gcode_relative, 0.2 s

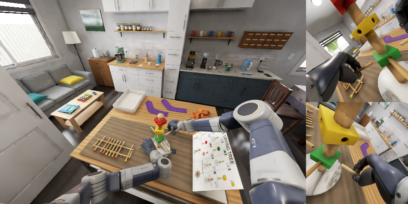R 621 -141 1042, 8 5 -100, 85 52 9, 5, tips 15 36 124, 24 56 125, 6 57 125, -10 43 56, -22 42 51. L 507 41 1041, 45 28 -85, -72 -44 -53, 4, tips 15 -37 124, 24 -56 125, 6 -57 125, -10 -43 56, -22 -42 51. Base. Head 0 37. Camera 124 1 1712, 79 0 -61, 0 -100 0

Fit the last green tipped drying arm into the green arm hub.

T1 G91 G1 X-0.8 Y4.0 Z-0.1 A0.0 B0.0 C0.0 S0.0
T2 G91 G1 X-0.6 Y-0.2 Z0.2 A0.1 B0.0 C0.2 S0.0
